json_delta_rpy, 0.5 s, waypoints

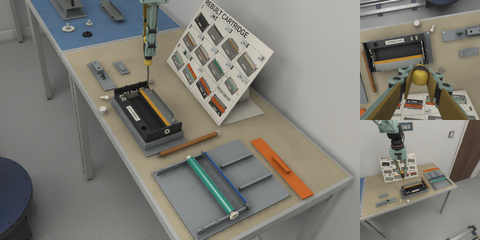R 669 -320 224, 0 0 -100, 29 96 0, 30. Base. Camera 197 -1220 818, 43 62 -66, 86 -50 8

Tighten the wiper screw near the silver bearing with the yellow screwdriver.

{"arm": {"position": {"x": 0.9, "y": -0.4, "z": 3.8}, "rotation": {"roll": 0.1, "pitch": 0.1, "yaw": 22.8}, "grip": 0.12}, "base": {"forward": 0.0, "left": 0.1, "turn_left": 0.0}}
